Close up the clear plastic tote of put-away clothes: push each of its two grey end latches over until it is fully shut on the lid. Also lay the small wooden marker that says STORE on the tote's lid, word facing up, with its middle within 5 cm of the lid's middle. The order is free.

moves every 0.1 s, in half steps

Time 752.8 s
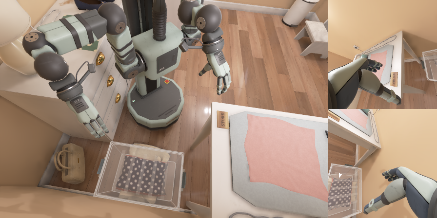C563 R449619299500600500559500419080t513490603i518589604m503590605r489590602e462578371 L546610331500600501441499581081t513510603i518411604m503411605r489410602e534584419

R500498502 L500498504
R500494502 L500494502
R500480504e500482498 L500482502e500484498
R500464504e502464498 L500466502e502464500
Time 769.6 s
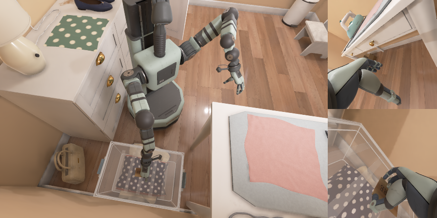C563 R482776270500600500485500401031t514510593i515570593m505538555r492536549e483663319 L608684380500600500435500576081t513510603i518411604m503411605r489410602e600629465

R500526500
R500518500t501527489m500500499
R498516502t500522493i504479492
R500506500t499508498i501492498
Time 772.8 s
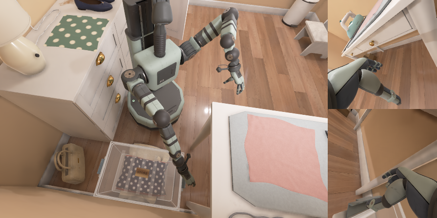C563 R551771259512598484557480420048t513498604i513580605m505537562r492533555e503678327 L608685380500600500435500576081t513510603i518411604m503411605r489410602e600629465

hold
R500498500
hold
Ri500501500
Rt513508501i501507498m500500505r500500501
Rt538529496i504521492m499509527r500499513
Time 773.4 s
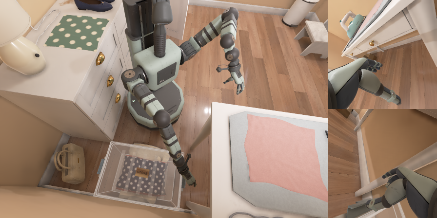C563 R552771259512598483557479421048t516499604i513582604m505537563r492533556e503679327 L608685380500600500435500576081t513510603i518411604m503411605r489410602e600629465

Rt548550483i507529486m498545543r497521540
Rt533565468i507526485m498582524r494564540
Rt499565461i506518486m500581495r494582515
Rt483544473i504511490r496568486
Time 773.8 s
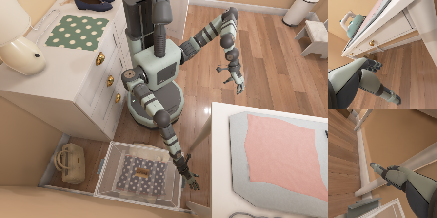C563 R552771259512598483557479421037t567555582i520612590m503597606r487572602e503679327 L608685380500600500435500576081t513510603i518411604m503411605r489410602e600629465

Rt487517490i502505496m501510493r500525488
Rt495501501i497493507m500495504r500506495
Rt496488509i492467522m499461516r501481511
Rt489477511i493440523m500426499r503440508
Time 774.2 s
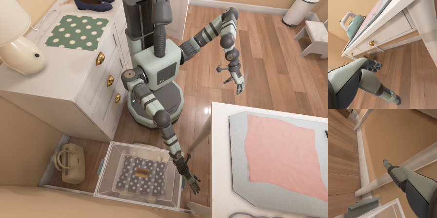C563 R552771259512598483557479421016t550581568i518608594m503612599r486612591e503679327 L608685380500600500435500576081t513510603i518411604m503411605r489410602e600629465

Rt479468506i496434512m501426472r506422478
Rt473466496i499456502m502454460r505442456
Rt481475493
Rt488485497
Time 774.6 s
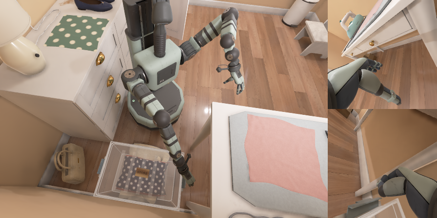C563 R552771259512598483557479421000t524544570i514546606m505537568r491534560e503679327 L608685380500600500435500576081t513510603i518411604m503411605r489410602e600629465

Rt494493498m500499495
R498502500t497497498i500495499
R496520500
R494542498t499499499m500500499
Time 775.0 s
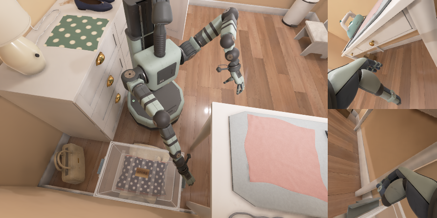C563 R552773259512598483557479421000t518538568i514541605m505536563r491533556e503681327 L608684381500600500435500576081t513510603i518411604m503411605r489410602e600629465

R494554498
R492552500
R488536502
R484520502500500500500
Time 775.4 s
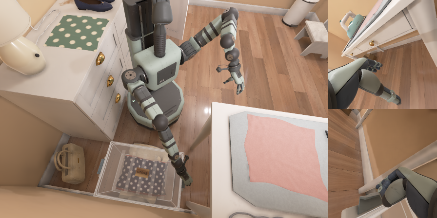C563 R550783259512598483557479421000t518537568i515539604m505536563r491533556e501692327 L608685380500600500435500576081t513510603i518411604m503411605r489410602e600629465

R482506502
R478500504
R480494506
R478488504i500501500
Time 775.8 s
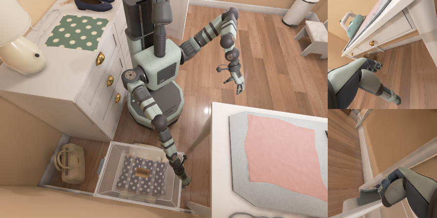C563 R547783259513598483557479421000t518537567i514541605m505536563r491533556e500690326 L608685380500600500435500576081t513510603i518411604m503411605r489410602e600629465

R474488503
R470494503
R468502503i500498499 L498498500
R466510503
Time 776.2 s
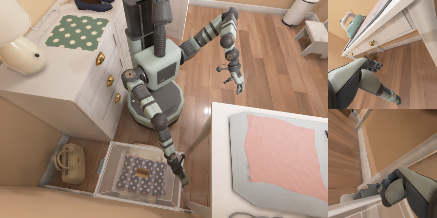C563 R544780260514597482557478421000t518537567i515541605m505536563r491533556e500684325 L608684381500600500435500576081t513510603i518411604m503411605r489410602e600629465

R464518505
R462524507
R460528507
R456530505i500497499
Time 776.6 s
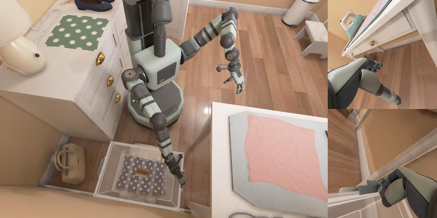C563 R540779260515597481557476422000t518537567i514542605m505536563r491533556e498682324 L608684381500600499435500576081t513510603i518411604m503411605r489410602e600629465

R460534509i500497499
R460536509i500496499
R468536509
hold
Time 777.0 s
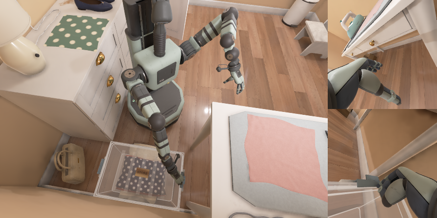C563 R536779260515597481557476422000t518537567i514543605m505536563r491533556e497681323 L608684381500600499435500576081t513510603i518411604m503411605r489410602e600629464

Ri501494498
hold
R484534510
R490510508
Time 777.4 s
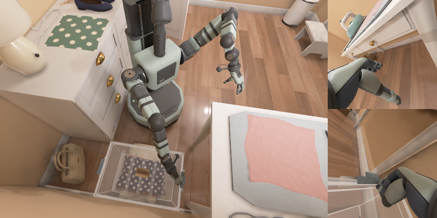C563 R535779260514597481557476421000t518537567i515539604m505536563r491533556e496682323 L608684381500600500435500576081t513510603i518411604m503411605r489410602e600629464

R490488510i500497499
R488462508504502502500
R482438506500506500500i500499500
R448448511500518500500i500502501
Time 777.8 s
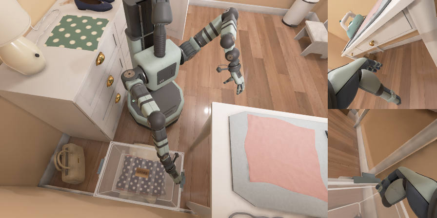C563 R533775261513598483556479420000t518537567i515537604m505536563r491533556e496672323 L608685380500600500435500576081t513510603i518411604m503411605r489410602e600629465

R414470516500530500500
R396486518500538500500 L498500500
R394490520500538500500i500501500e478468496
R396492520500538500500
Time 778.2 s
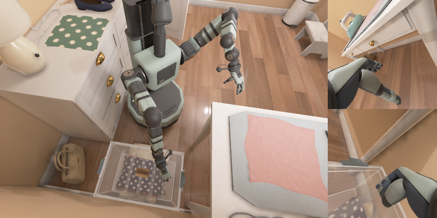C563 R512769265508598481534479408000t518537567i515539604m505536563r491533556e492662322 L608684381500600500435500576081t513510603i518411604m503411605r489410602e600629465

R396492518500538502500
R396494520500538502500i499500500
R394494520500538500500i500499500
R394496518500538500500
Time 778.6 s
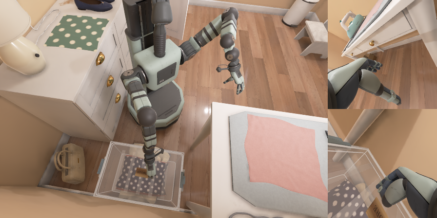C563 R489767269502598479508479402000t518537567i514540604m505536563r491533556e485658320 L608684380500600500435500576081t513510603i518411604m503411605r489410602e600629465

R394498518500538500500i500501500
R396498520500538502500i500501500
R396498520500538502500
R396500518500538500500
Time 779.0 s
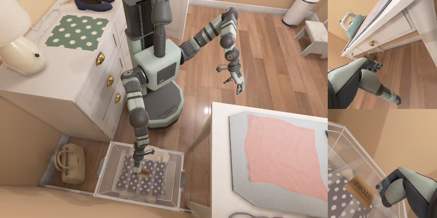C563 R467767272496598480480479404000t518537568i515538604m505536563r491533556e476657318 L608684380500600500435500576081t513510603i518411604m503411605r489410602e600629465

R396502518500538500500i500501501
R396502518500538500500
R396502518500538500500
R394504520500538500500i499501501
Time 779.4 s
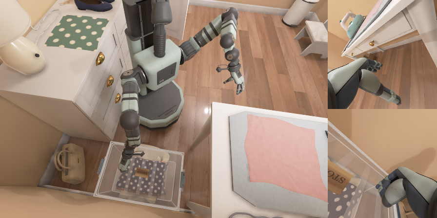C563 R447767276492598481457480412000t518537568i515539604m505536563r491533556e466659316 L608684380500600500435500576081t513510603i518411604m503411605r489410602e600629465

R394504518500538502500
R396506518500538502500
R396506518500538500500
R394506520500538500500
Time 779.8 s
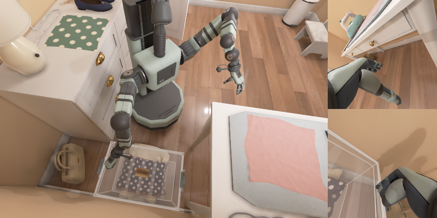C563 R421769280486598485432479429000t518537568i515539604m505536563r491533556e455661315 L608684380500600500435500576081t513510603i518411604m503411605r489410602e600629465

R396506518500538500500
R400506518500536502500
R408506516500534502500
R428504513500526500500
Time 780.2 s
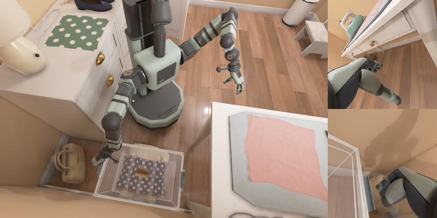C563 R402770283482598489418479447000t518537568i515539604m505536563r491533556e445665316 L608684380500600500435500576081t513510603i518411604m503411605r489410602e600629465

R450502509500518500500
R474500505
R492498502
hold
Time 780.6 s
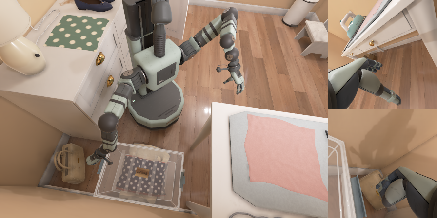C563 R393771285481598491412479457000t518537568i515539604m505536563r491533556e442666316 L608684380500600500435500576081t513510603i518411604m503411605r489410602e600629465

hold
R500522500
R498544500
R494556500
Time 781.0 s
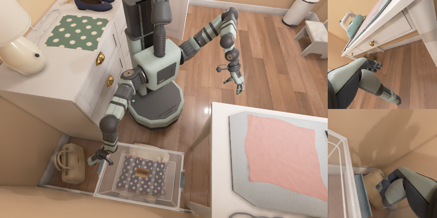C563 R393777284481598491412479457000t518537568i515539604m505536563r491533556e442671316 L608684380500600500435500576081t513510603i518411604m503411605r489410602e600629465

R498550500
R506536500
R514518498
R520502496
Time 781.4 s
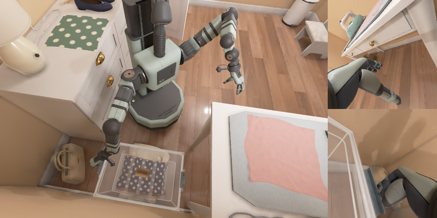C563 R394784284481598491412479457000t517537567i515539604m505536563r491533556e443679315 L608684380500600500435500576081t513510603i518411604m503411605r489410602e600629465

R522494496
R524492496
R522490496
R524492496i500501500
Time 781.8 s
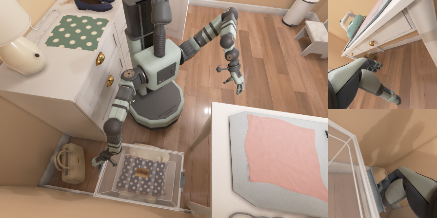C563 R398782284481598491412479457000t518537567i514542605m505536563r491533556e445677315 L608684380500600500435500576081t513510603i518411604m503411605r489410602e600629465

R526494497
R530498495i500499500
R532504493
R534508491
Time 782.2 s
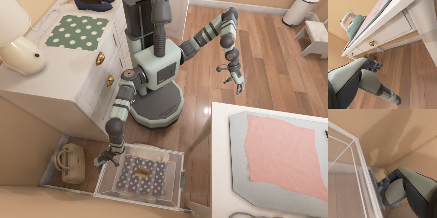C563 R401781284480598492412478457000t518537567i513550607m505536563r491533556e447676314 L608684381500600500435500576081t513510603i518411604m503411605r489410602e600629465

R536512489498500496500i502490497
R540514489i502486496
R542518485i503481495
R544520483i504476494
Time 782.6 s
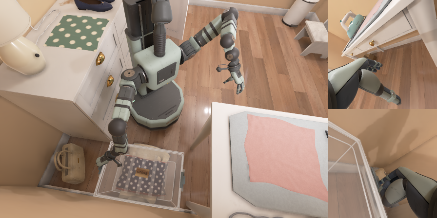C563 R405780284477597491412476459000t518537567i511560608m505536563r491533556e450677314 L608685381500600500435500576081t513510603i518411604m503411605r489410602e600629464

R544522481i505472493
R538526483i505470493
Ri505469492
R522530494i505466490
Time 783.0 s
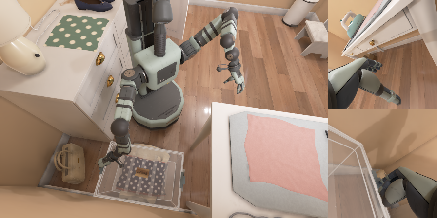C563 R408780282476597490413474459000t518537567i512558608m505536563r491533556e453677313 L608685381500600499435500576081t513510603i518411604m503411605r489410602e600629464

hold
R518528498i506464487
R518514498
R516498500i507463485
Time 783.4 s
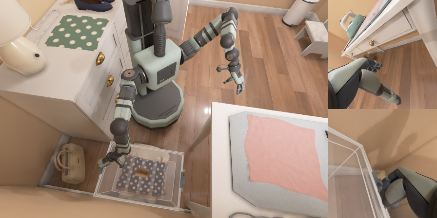C563 R409779281479597490412477458000t518537567i515538604m505536563r491533556e452676313 L608685381500600500435500576081t513510603i518411604m503411605r489410602e600629464

R510478502i506469486
R496448502i500499499
R500424502i498510504
R502414502i499509504
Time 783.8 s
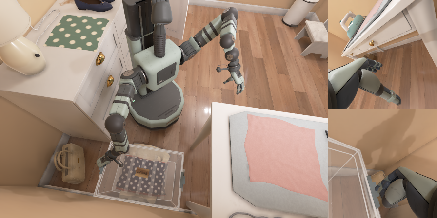C563 R410768282481598491412479457000t518536568i516534602m505536563r491533556e450665315 L607684380500600500435500576081t513510603i518411604m503411605r489410602e600629465

R504414502i499506503
R506422500i499502501
R506438498i499502501
R504456498
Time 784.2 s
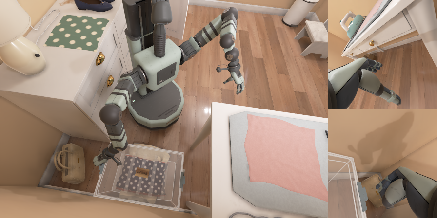C563 R411754281481598491412479457000t518537568i515538604m505536563r491533556e448650319 L608684380500600500435500576081t513510603i518411604m503411605r489410602e600629465

R502478500
hold
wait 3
Rt500500502i500503501
Rt499499515i499515504m500501510r500499504
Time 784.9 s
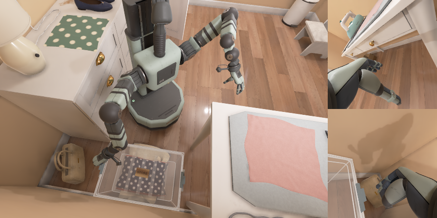C563 R411752281481598491412479457000t518537568i514540605m505536563r491533556e448648320 L608684380500600500435500576081t513510603i518411604m503411605r489410602e600629465

Rt497484532i500527504m499509527r500501521
Rt496465534i502541500m498533539r498523542
Rt496456520i503533498m499550531r498547541
Rt498468505i503523496m500537515r498554523
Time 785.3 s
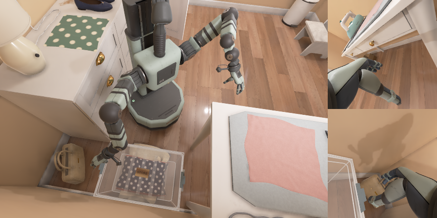C563 R411752281481598491412479457065t513501605i516582606m503574606r489564603e448648320 L608684380500600500435500576081t513510603i518411604m503411605r489410602e600629465

Rt499483498m500521501r500531506
Rt500493498m500510499r500516498
Rr500507498
hold
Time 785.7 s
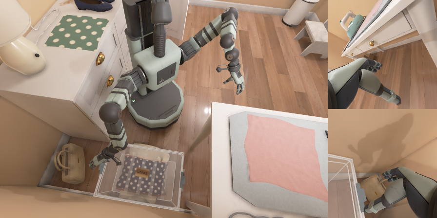C563 R411752281481598491412479457080t513490603i517589604m503588605r489588603e448648320 L608684380500600500435500576081t513510603i518411604m503411605r489410602e600629465

Rt500499500
hold
hold
hold
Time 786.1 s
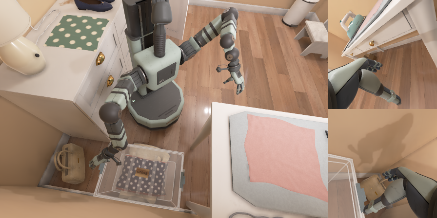C563 R411752281481598491412479457080t513489603i517589604m503589605r489590602e448648320 L608684380500600500435500576081t513510603i518411604m503411605r489410602e600629465

hold
hold
hold
hold
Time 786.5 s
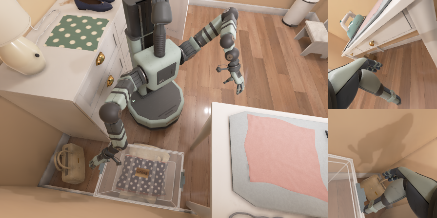C563 R411752281481598491412479457080t513489603i517589604m503589605r489590602e448648320 L608684380500600500435500576081t513510603i518411604m503411605r489410602e600629465

done
